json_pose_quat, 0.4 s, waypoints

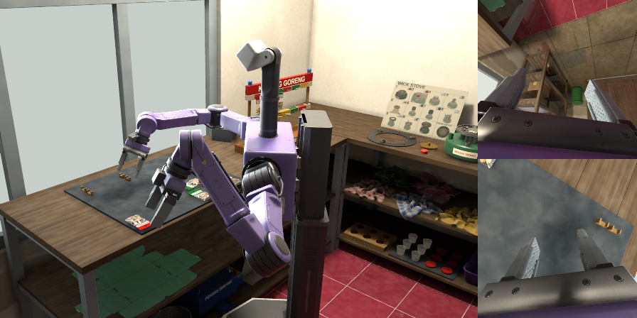R 603 -175 876, 33 40 -86, 94 -7 33, 61. L 354 446 1031, 47 17 -87, -34 94 0, 94. Base. Camera 91 1515 1621, 4 -93 -37, -100 -4 1
{"right": {"position": [0.603, -0.175, 0.876], "rotation": [0.023, -0.680, -0.682, -0.267], "gripper": 0.061}, "left": {"position": [0.354, 0.446, 1.031], "rotation": [0.255, -0.168, 0.951, 0.044], "gripper": 0.094}, "base": [0.000, 0.000, 0.000]}

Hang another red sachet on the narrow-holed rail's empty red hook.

{"right": {"position": [0.603, -0.176, 0.876], "rotation": [0.023, -0.680, -0.682, -0.268]}, "left": {"position": [0.355, 0.445, 1.031], "rotation": [0.253, -0.168, 0.952, 0.046]}, "base": [0.008, 0.001, 0.183]}
